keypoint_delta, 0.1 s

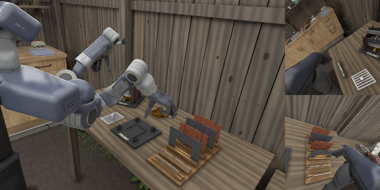R 99 427 719, -1 100 6, 99 0 15, 96, tips 15 -12 123, 23 106 124, 6 106 125, -10 41 66, -21 39 60. L -199 361 1062, 7 100 1, 71 -4 -70, 96, tips 15 12 123, 21 -106 124, 4 -106 125, -13 -107 122, -28 -104 102. Base. Camera 695, 3 42 91, 100 -6 0

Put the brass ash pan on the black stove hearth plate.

R499500500500499500500499499t500500500i499500500m499500500r500500500l501500501 L500500500 B503469518
